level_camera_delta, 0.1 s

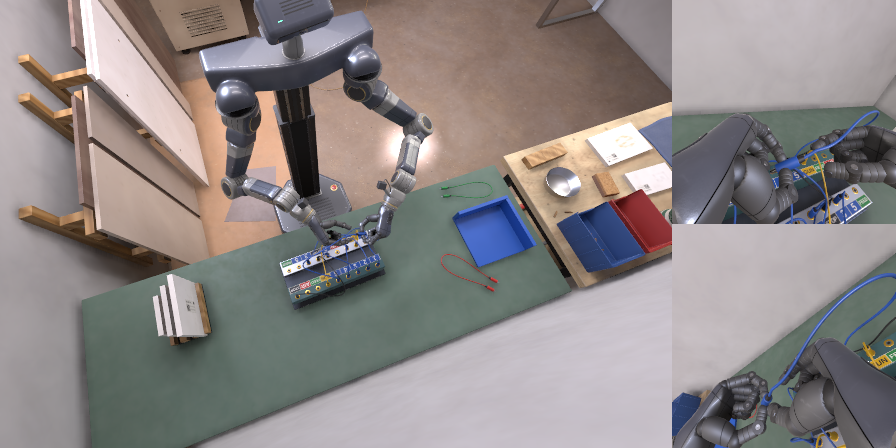R 53 994 333, 97 24 7, 1 25 -97, 14, tips 15 26 124, 15 67 126, 6 43 74, -10 40 66, -21 39 60. L 99 1022 335, -76 61 -23, -24 7 97, 1, tips 18 -34 106, 19 -56 108, 7 -46 62, -10 -43 55, -22 -42 50. Base. Camera 2131, 1 94 35, 100 -1 0

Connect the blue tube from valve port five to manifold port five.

R513502500501498503499t500500500i500500500m500500500r500500500l501500500 L500500500500500500499t501494497i501507496m500500500r500500500l500500500 B500500500
